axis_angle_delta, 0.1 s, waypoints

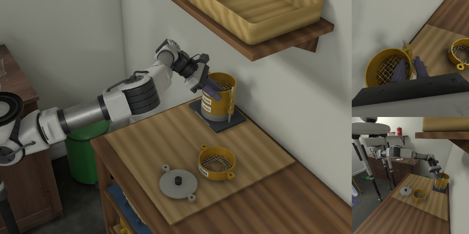R 865 306 143, 72 -27 -64, -35 -94 0, 28. Camera 554 -934 1138, 10 75 -65, 99 -13 0

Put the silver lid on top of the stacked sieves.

position: -0.8 -1.2 2.7; rotation: -0.44 0.29 0.85 0.3; gripper: 3.2
